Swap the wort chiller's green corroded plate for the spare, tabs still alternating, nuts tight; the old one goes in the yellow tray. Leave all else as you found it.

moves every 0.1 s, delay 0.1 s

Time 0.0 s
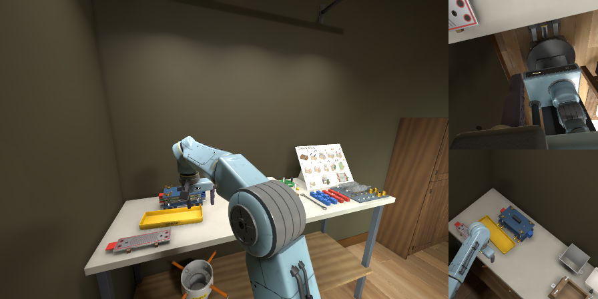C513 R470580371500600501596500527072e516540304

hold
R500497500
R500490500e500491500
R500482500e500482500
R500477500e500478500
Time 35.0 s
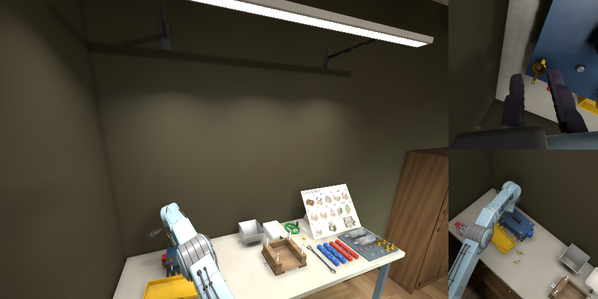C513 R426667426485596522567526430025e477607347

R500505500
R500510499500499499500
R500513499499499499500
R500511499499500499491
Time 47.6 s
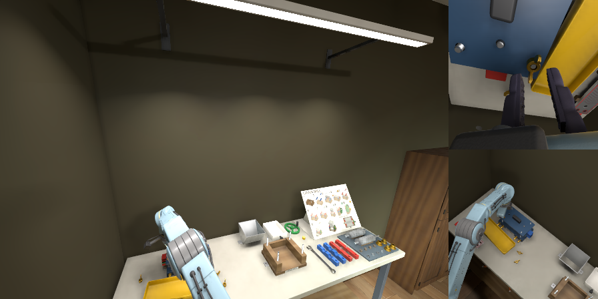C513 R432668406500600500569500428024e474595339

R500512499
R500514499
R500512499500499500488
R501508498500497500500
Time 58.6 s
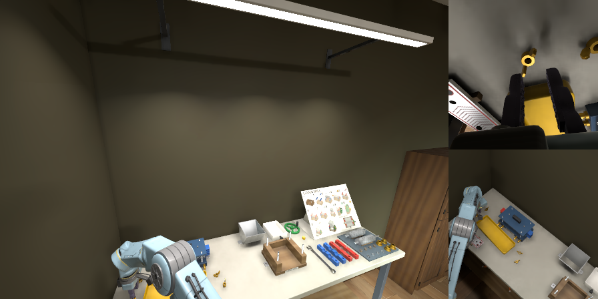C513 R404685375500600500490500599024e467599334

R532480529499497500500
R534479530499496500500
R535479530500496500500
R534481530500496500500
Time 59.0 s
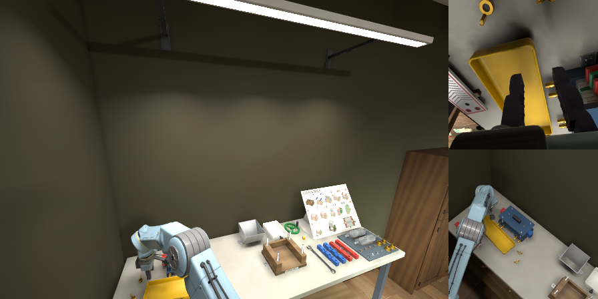C513 R418676387500600500484500599030e476593339

R535481531500496500500
R535484532500496500500
R535485531500497500500
R536489531500497499500
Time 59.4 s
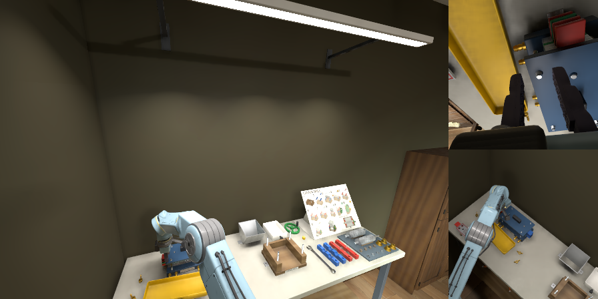C513 R433668400499600500478500598030e486589345

R535494531500496500500
R529500526500496500500
R520504518
R509505509
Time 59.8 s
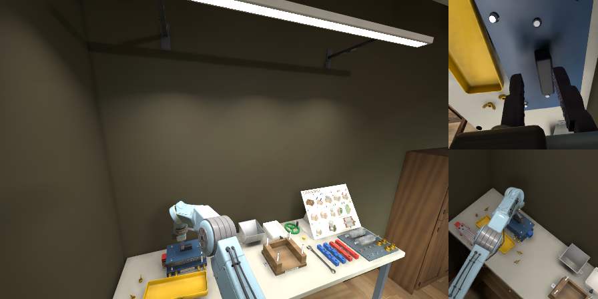C513 R448665413500600500473500596030e495590350

hold
R501501501
hold
hold
R499506501
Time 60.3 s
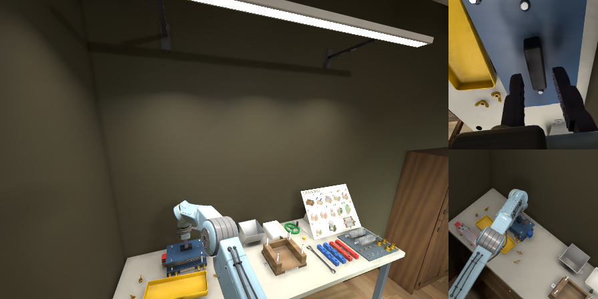C513 R450666416500600500473500596030e496592351

R499511502501500500500
R499514502
R499512501500500500493
R499508502
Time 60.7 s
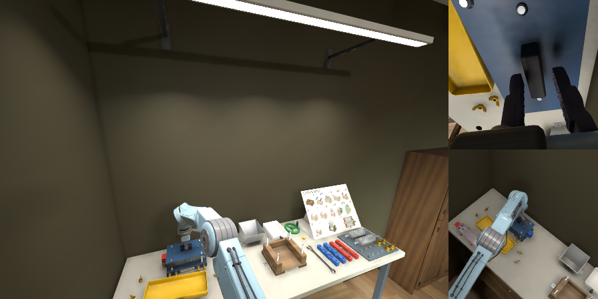C513 R450670416500600501473499596030e495594352

R499504503
hold
hold
R500500501500500500477
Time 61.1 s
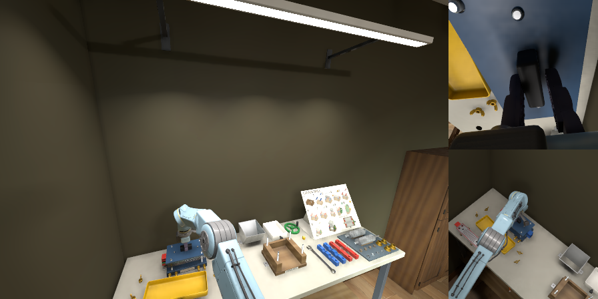C513 R450672417500600501473500596023e495596353

hold
hold
hold
hold
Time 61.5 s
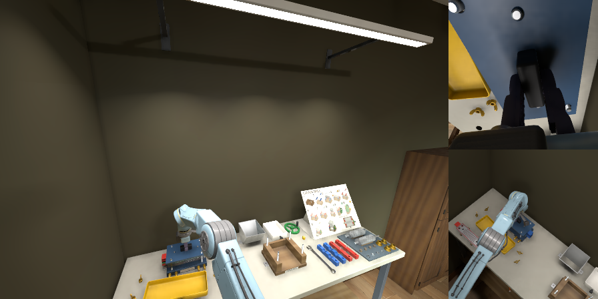C513 R450672417500600500473500596018e495596353

hold
R500494500
R500488500
R500484500
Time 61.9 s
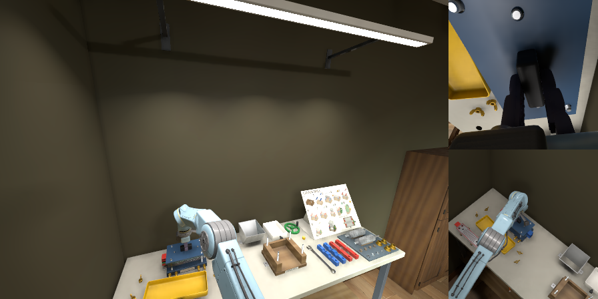C513 R450672417500600500473500596018e495596353

R500485500
R500490500
R500494500
hold
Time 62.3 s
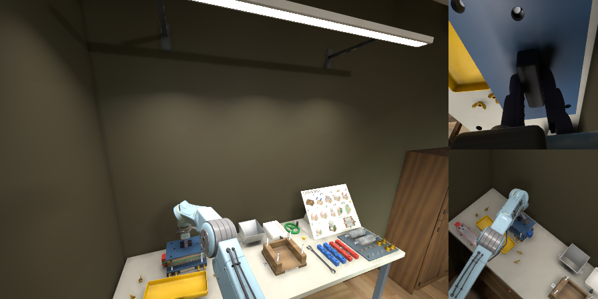C513 R450667417500600500473500596018e495594352

hold
R509495502501506500500
R519493504501513500500
R533494507500523500500
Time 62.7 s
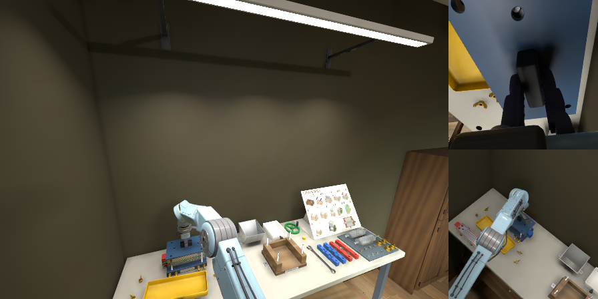C513 R451666417500600501476499597018e496593352

R543497509500530500500
R548498510500533500500
R548498510500534500500e526488503
R548499510500534500500
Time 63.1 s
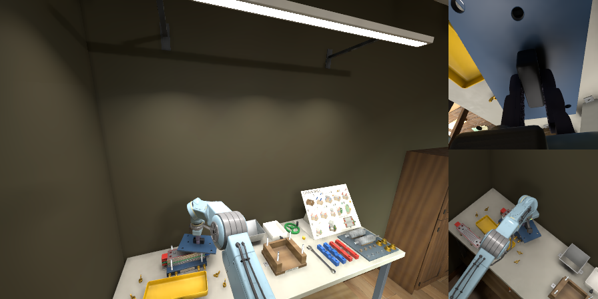C513 R468665421500600501517499599018e504587352

R549499510500534500500
R545500509500532500500
R539503508500528500500
R529508507500520499500
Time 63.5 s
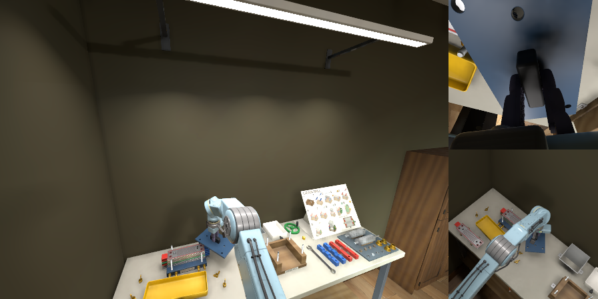C513 R488666425500600500563500578018e514584354

R518513504500512499500
R511527502500508500500
R511540502500507500500
R509545502500506500500
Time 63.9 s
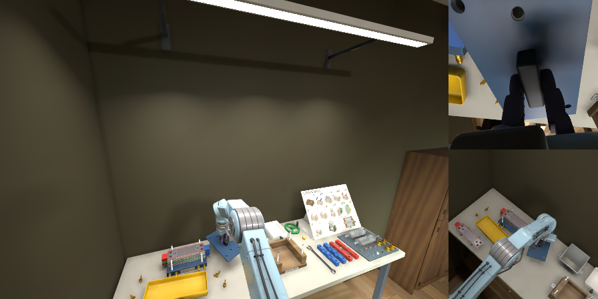C513 R498673427500600500579500561018e518587356

R505539501500504500500
R502525500
R501513500
R500504500
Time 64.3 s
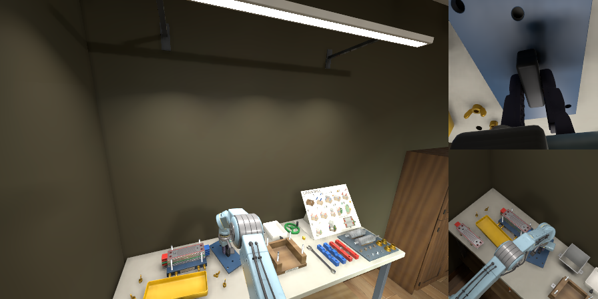C513 R501690428500600500583500556018e518596360

R500501499
hold
hold
R500503499500500500512
hold
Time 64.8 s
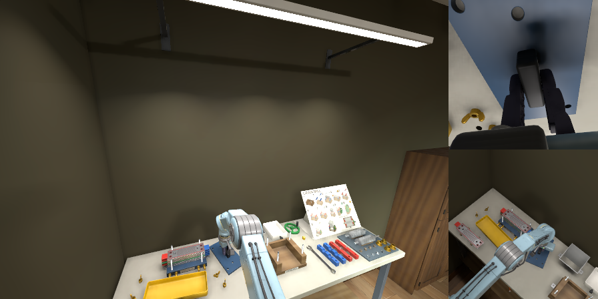C513 R501691428500600500583500556018e518596360

hold
hold
R499496500
R497490499
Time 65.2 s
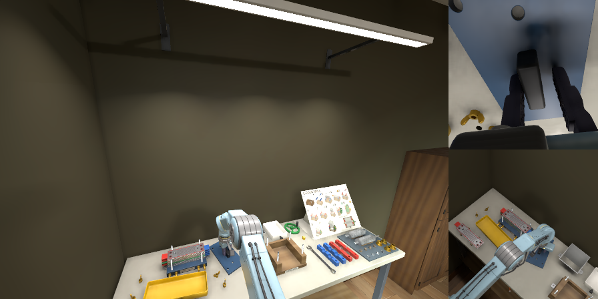C513 R501691428500600500583500556030e518597360

R495483498500499500500
R494477497500497500500
R487475495500489500538
R474475491500478500500
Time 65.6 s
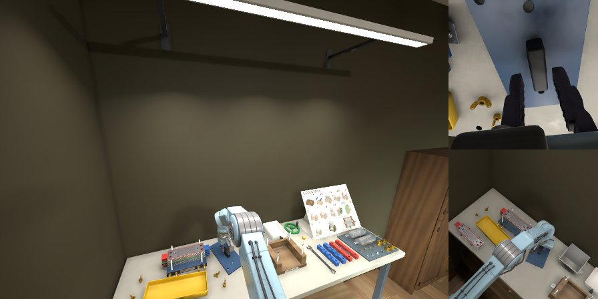C513 R498683427500600500581500559030e517592359

R464477487500470500500
R459479485500465500500
R457484485500463500500
R454488485500462500500
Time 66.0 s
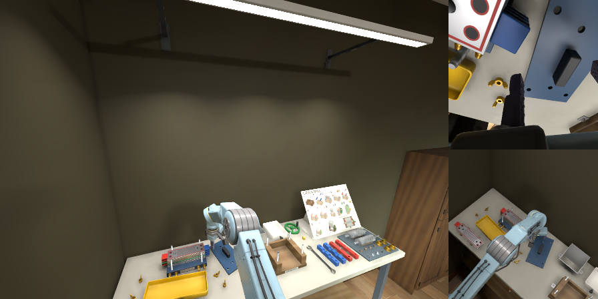C513 R483674421500600501546500589068e513586355

R454492484500461500500
R455495484500461500500
R462500487500468500500
R471506490500476500500
